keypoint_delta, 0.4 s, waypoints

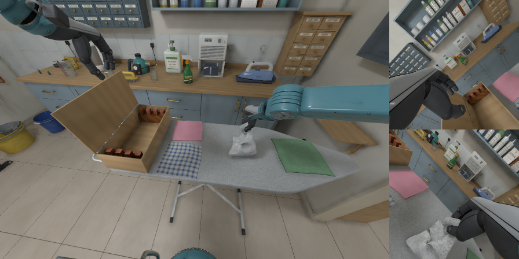R 212 360 392, 0 100 5, 2 -4 100, 0, tips 16 42 123, 21 56 124, 4 55 124. L -256 129 388, 3 98 20, -9 20 -98, 36, tips 15 -21 124, 21 -72 126, 4 -72 125. Base. Head 6 43. Camera 1394, 0 68 73, 100 0 0

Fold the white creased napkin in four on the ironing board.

R498528468500500493500501493t501512495i499490496m500496498 L500499500500501496501499504t501499500i500500500m500500500
